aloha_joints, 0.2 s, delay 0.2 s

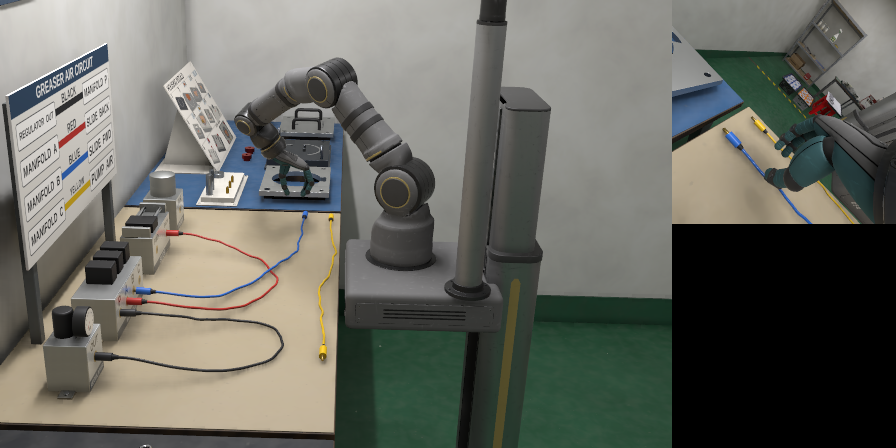R joints 26 36 -20 87 -17 83 139, 304 -327 913, 0 -5 -100, -100 -6 0, 26, tips 13 20 104, 20 59 105, 5 58 105. Torso joints 519. Base. Camera 195 1597 1558, 0 -94 -35, -100 -1 3
[0.452, 0.634, -0.345, 1.522, -0.296, 1.443, 2.426, 0.32, 0.013, 0.020, 0.104, 0.020, 0.059, 0.105, 0.005, 0.058, 0.105, 0.519, 0.000, 0.000, 0.000]

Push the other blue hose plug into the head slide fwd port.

[0.565, 0.768, -0.389, 1.330, -0.262, 1.499, 2.382, 0.33, 0.012, 0.020, 0.104, 0.020, 0.059, 0.105, 0.005, 0.058, 0.105, 0.519, 0.000, 0.000, 0.000]
